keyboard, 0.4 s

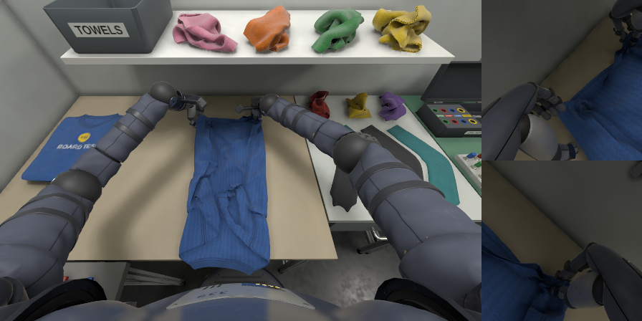R 63 566 648, -3 98 20, -15 -20 97, 0, tips 16 39 125, 22 53 126, 9 52 128, -13 47 121, -28 49 109. L -172 500 560, 2 100 8, -23 8 -97, 50, tips 15 -14 124, 21 -79 125, 4 -79 125, -12 -80 121, -28 -81 109. Base. Head 0 54. Camera 598, 0 81 58, 100 0 0

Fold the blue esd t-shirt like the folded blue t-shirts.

L> a5 f22 w57 k1 q3
